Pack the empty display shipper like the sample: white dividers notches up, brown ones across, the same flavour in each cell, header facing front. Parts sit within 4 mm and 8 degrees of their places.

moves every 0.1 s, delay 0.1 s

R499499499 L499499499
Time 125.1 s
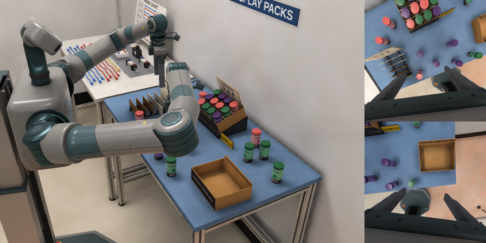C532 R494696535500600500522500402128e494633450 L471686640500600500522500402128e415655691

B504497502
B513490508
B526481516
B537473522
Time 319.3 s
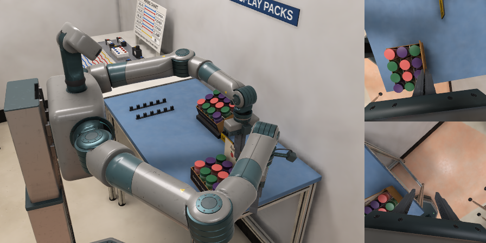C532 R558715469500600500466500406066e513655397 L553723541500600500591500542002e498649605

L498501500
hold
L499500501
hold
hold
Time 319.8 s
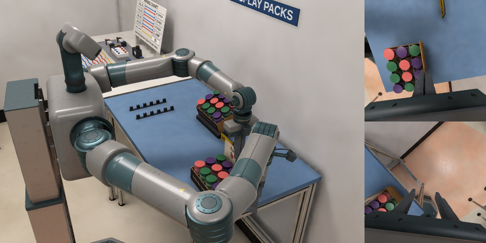C532 R558715469500600500466500406066e513655397 L553723541500600500591500542002e498648606

hold
L498500501500500500522
hold
L499499501
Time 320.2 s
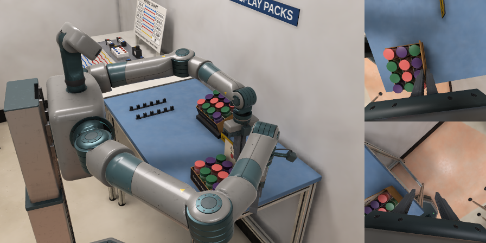C532 R558715469500600500466500406066e513655397 L553723541500600500591500542024e498649606

hold
L499494500
L498486500
L498474500
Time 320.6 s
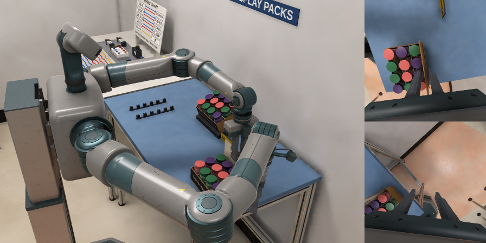C532 R558715469500600500466500406066e513655397 L553723541500600500591500542024e498648605

L499461501
L494456508
L485460520
L476472534
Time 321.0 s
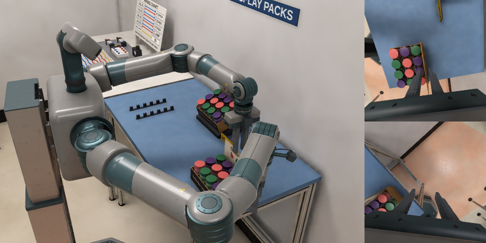C532 R558715469500600500466500406066e513655397 L552708543500600500591500542024e496640608

L470483545
L467490548
L467494547
L472496539
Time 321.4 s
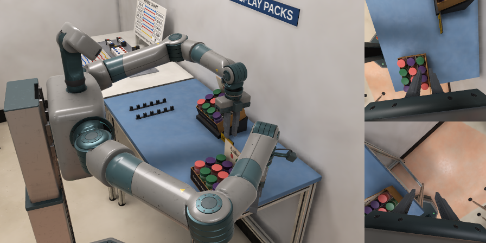C532 R558715470500600500466500406066e513655397 L543704557501600500591499542024e488636626

L479497528
L487498517
hold
hold
